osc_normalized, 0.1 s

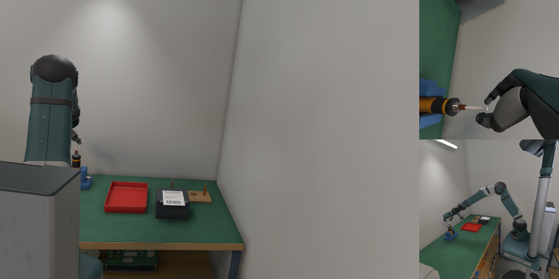R 694 209 199, 58 -27 -77, 55 83 12, 10, tips 15 29 124, 15 65 126, 6 43 69. Base. Camera -516 -307 594, 97 -1 -26, 2 -99 13

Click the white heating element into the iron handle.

[-0.017, -0.021, 0.035, -0.008, 0.006, 0.001, 0.78, 0.000, 0.000, 0.000, 0.000, 0.000, 0.000, 0.000, 0.000, 0.006, 0.000, 0.000, 0.000]
